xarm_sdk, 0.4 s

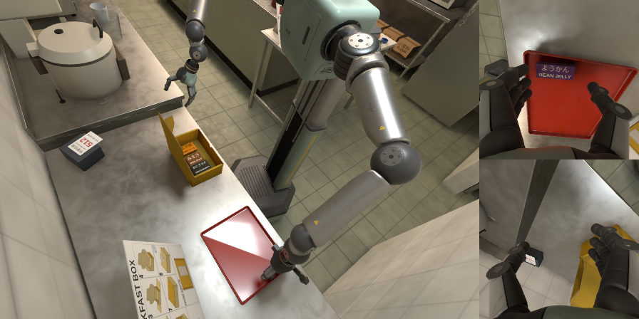R 544 -181 987, 42 1 -91, -75 57 -34, 100, tips 0 -59 145, 23 58 147, 0 58 147, -23 58 147. L 351 644 868, -1 0 -100, 94 35 -1, 93, tips 0 57 145, 23 -55 147, 0 -54 147, -23 -54 147. Base. Camera 660 730 1780, -29 -50 -81, -94 31 15
right.set_servo_cartesian([543.9, -181.0, 987.3, -159.4, 14.4, -122.1])
right.set_gripper_position(675)
right.move_thumb(0.0, -59.4, 145.2)
right.move_index(23.0, 57.7, 146.8)
right.move_middle(0.0, 58.4, 146.5)
right.move_ring(-23.0, 58.2, 146.9)
left.set_servo_cartesian([350.7, 643.7, 867.6, -179.6, 0.1, 110.6])
left.set_gripper_position(630)
left.move_thumb(0.0, 57.0, 145.0)
left.move_index(23.0, -54.7, 146.7)
left.move_middle(0.0, -54.1, 147.1)
left.move_ring(-23.0, -54.4, 146.7)
base.move(0.0, 0.0, 0.0)

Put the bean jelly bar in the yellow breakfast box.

right.set_servo_cartesian([544.1, -180.8, 987.2, -159.4, 14.4, -122.1])
right.move_thumb(0.0, -59.3, 145.4)
right.move_index(23.0, 57.8, 146.3)
right.move_middle(0.0, 58.5, 146.4)
right.move_ring(-23.0, 58.7, 146.7)
left.set_servo_cartesian([347.2, 642.4, 829.9, -179.5, 0.1, 109.6])
left.set_gripper_position(631)
left.move_thumb(0.0, 57.6, 145.0)
left.move_index(23.0, -55.2, 146.7)
left.move_middle(0.0, -54.1, 147.0)
left.move_ring(-23.0, -54.7, 146.7)
base.move(0.0, -0.1, 0.0)
